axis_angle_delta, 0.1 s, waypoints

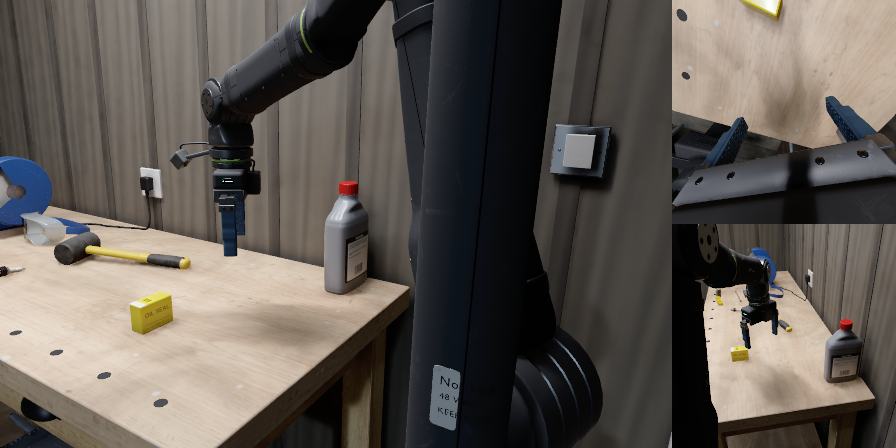R 201 488 161, 0 0 -100, 81 58 0, 110. Camera -386 -56 394, 83 49 -25, 51 -86 2

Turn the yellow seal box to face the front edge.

position: -2.5 3.4 -1.3; rotation: 0.03 0.00 1.00 15.5
